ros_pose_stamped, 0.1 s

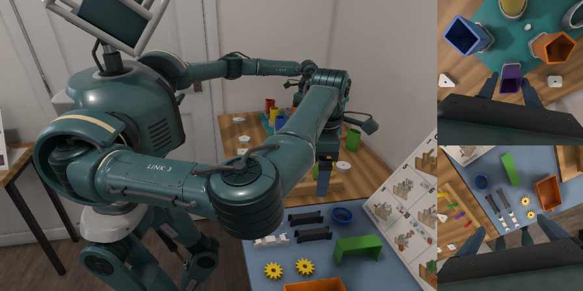R 483 -68 250, 0 0 -100, 0 -100 0, 110. L 536 516 96, 0 0 -100, 65 76 0, 49. Base. Camera 359 -596 660, -15 83 -53, 99 13 -7
right_pose: {position: {x: 0.4834, y: -0.0678, z: 0.2505}, orientation: {x: -1.000, y: 0.000, z: 0.000, w: 0.000}}
right_gripper: {position: 0.1100}
left_pose: {position: {x: 0.5356, y: 0.5163, z: 0.0964}, orientation: {x: -0.346, y: -0.938, z: 0.002, w: 0.000}}
left_gripper: {position: 0.0494}
base: {forward: 0.0000, left: 0.0000, turn_left: 0.000}

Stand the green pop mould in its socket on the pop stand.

left_pose: {position: {x: 0.5356, y: 0.5163, z: 0.1074}, orientation: {x: -0.346, y: -0.938, z: 0.002, w: 0.000}}
